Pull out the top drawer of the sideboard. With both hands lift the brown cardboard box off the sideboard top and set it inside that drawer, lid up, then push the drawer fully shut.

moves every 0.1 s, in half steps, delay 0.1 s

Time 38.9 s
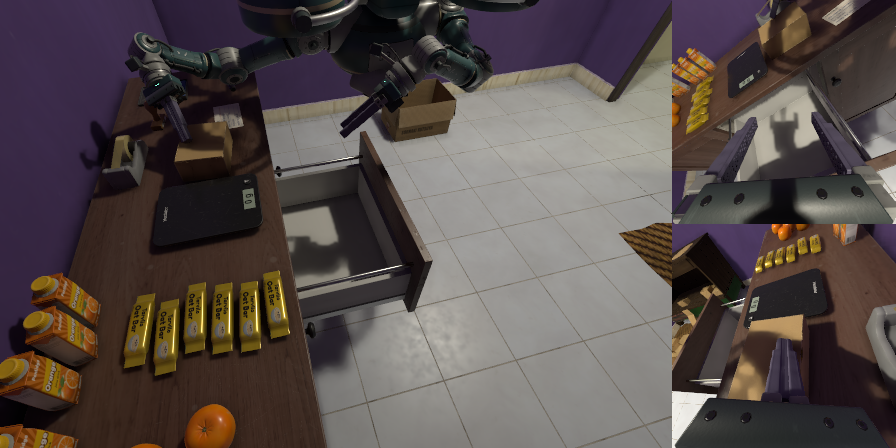C551 R414619413544558432412541478000e423612487 L500617416423560477502539592080e584606461

R587506518512480502500
R587506520512480502500
R584506521512480502500
R576506519511480501500
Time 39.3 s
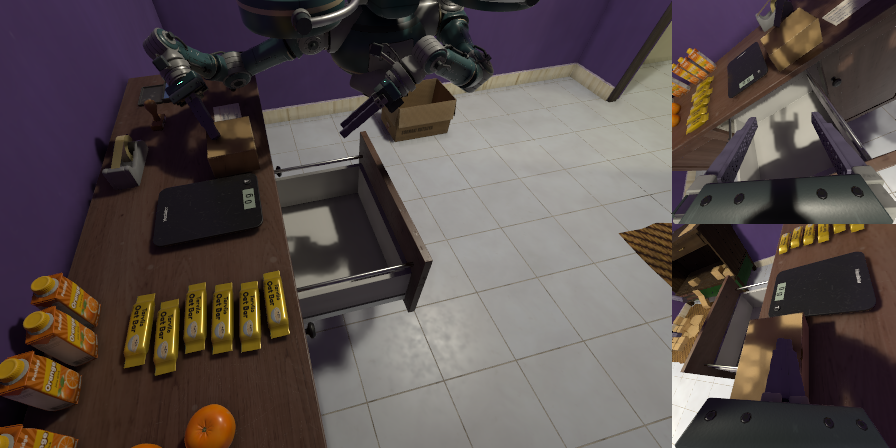C551 R430620416550564442414541470000e424615488 L500617416423560477502539592080e584606461

R562506514509484500500
R537504510507490499500
R517504506
hold
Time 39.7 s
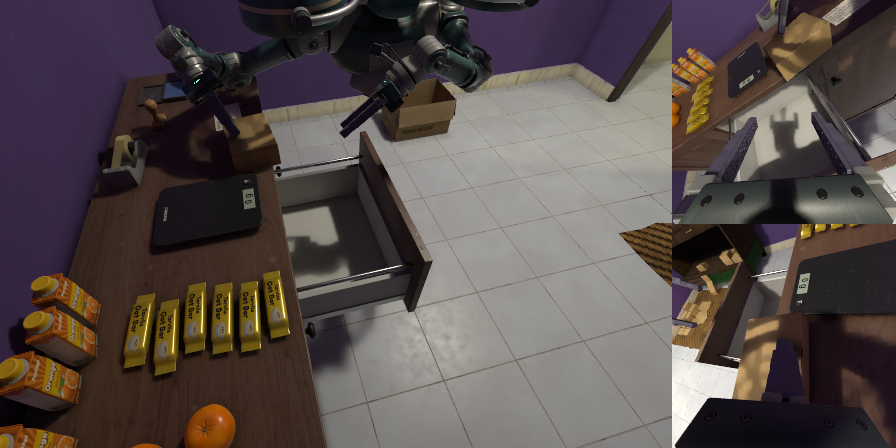C551 R438620418554566448416542466000e424615488 L500617416423560477502539592080e584606461

hold
R503484499499494502500 L496500503498500499500
R499464497498492504500 L487500504496500498500
R493462492495490504500 L464498508488500496500
R487476486495490504500 L443498511481502497500e473490495
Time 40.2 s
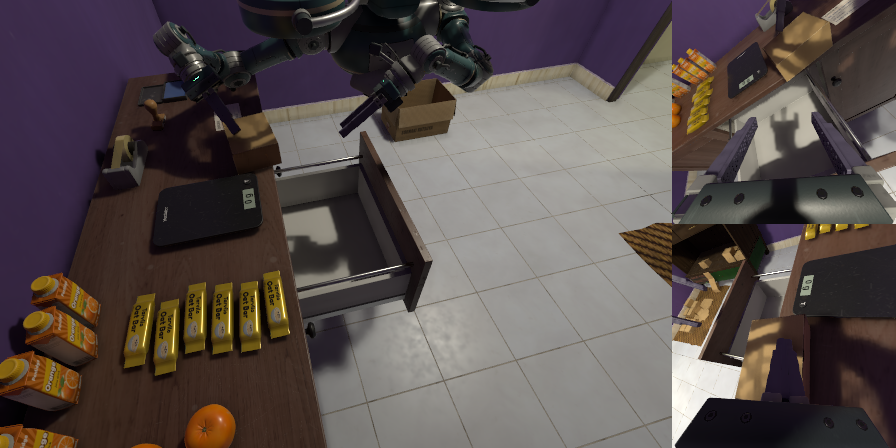C551 R438615417555567449417540462000e422611486 L498617416424560476503540592080e582605461

R485488481493488505500 L426498516473504495500
R483490476489484508500 L418498519469506495500
R481496472486482509500 L415500521465508498500
R478502473485480508500 L420500520463510501500
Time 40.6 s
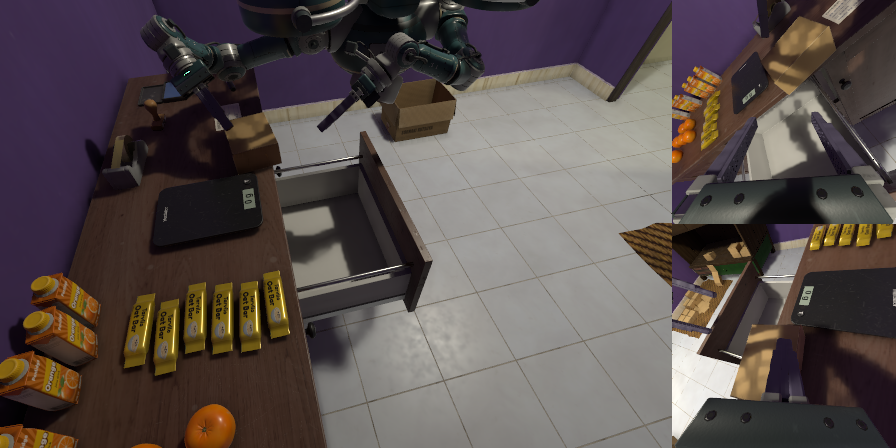C551 R435613413557566451419534452000e422604482 L483616419425557467507557582080e574604460

R480514478484480505500 L430502518465512502500
R482522486485482503500 L440502516467514503500
R486526493483486502500 L450502515470516502500
R485528499483488502500 L458502512473518504500
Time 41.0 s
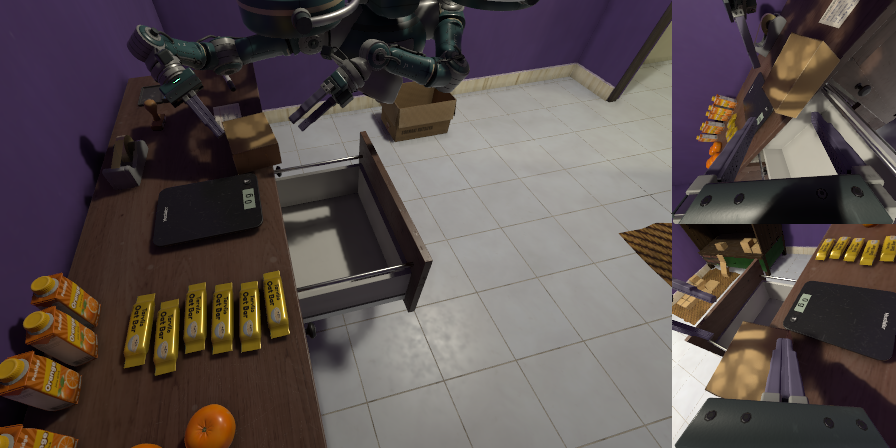C551 R431616409561563452425526439000e422602480 L470617423421547461512575565080e567606462

R487530504484488501500 L466502509476518503500
R488528510487488500500 L471500508478516504500
R489526512488490501500 L476498508480516503500
R490524515488492501500 L478498507482514504500
